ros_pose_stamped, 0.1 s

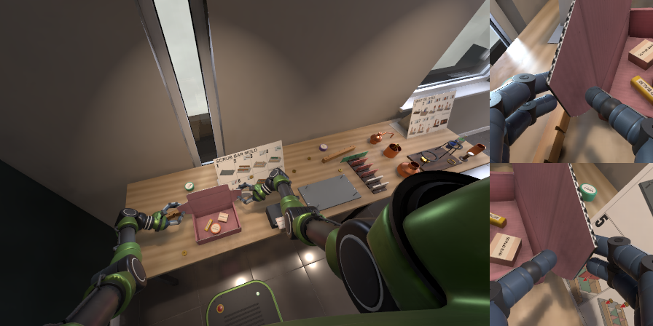R 581 -149 158, 47 75 -47, 88 -34 33, 25, tips 0 -22 146, 12 20 147, -12 20 146. L 582 169 158, 47 -75 -47, -88 -34 -33, 24, tips 0 21 145, 12 -20 147, -12 -20 147. Base. Camera 106 -23 1056, 58 -19 -79, -31 -95 0
right_pose: {position: {x: 0.5809, y: -0.1487, z: 0.1582}, orientation: {x: -0.655, y: -0.552, z: -0.491, w: 0.159}}
right_gripper: {position: 0.0249}
right_thumb: {thumb_x: 0.0000, thumb_y: -0.0216, thumb_z: 0.1456}
right_index: {index_x: 0.0115, index_y: 0.0203, index_z: 0.1466}
right_middle: {middle_x: -0.0115, middle_y: 0.0204, middle_z: 0.1465}
left_pose: {position: {x: 0.5818, y: 0.1694, z: 0.1584}, orientation: {x: 0.657, y: -0.552, z: 0.489, w: 0.158}}
left_gripper: {position: 0.0239}
left_thumb: {thumb_x: 0.0000, thumb_y: 0.0210, thumb_z: 0.1455}
left_index: {index_x: 0.0115, index_y: -0.0201, index_z: 0.1466}
left_middle: {middle_x: -0.0115, middle_y: -0.0198, middle_z: 0.1468}
base: {forward: 0.0000, left: 0.0000, turn_left: 0.000}

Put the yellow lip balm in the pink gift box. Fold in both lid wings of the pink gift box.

right_pose: {position: {x: 0.5813, y: -0.1465, z: 0.1584}, orientation: {x: -0.656, y: -0.552, z: -0.490, w: 0.158}}
right_gripper: {position: 0.0253}
right_thumb: {thumb_x: 0.0000, thumb_y: -0.0219, thumb_z: 0.1457}
right_index: {index_x: 0.0115, index_y: 0.0206, index_z: 0.1467}
right_middle: {middle_x: -0.0115, middle_y: 0.0207, middle_z: 0.1465}
left_pose: {position: {x: 0.5820, y: 0.1695, z: 0.1584}, orientation: {x: 0.657, y: -0.552, z: 0.489, w: 0.158}}
left_gripper: {position: 0.0249}
left_thumb: {thumb_x: 0.0000, thumb_y: 0.0220, thumb_z: 0.1458}
left_index: {index_x: 0.0115, index_y: -0.0200, index_z: 0.1472}
left_middle: {middle_x: -0.0115, middle_y: -0.0203, middle_z: 0.1469}
base: {forward: 0.0000, left: 0.0001, turn_left: 0.000}
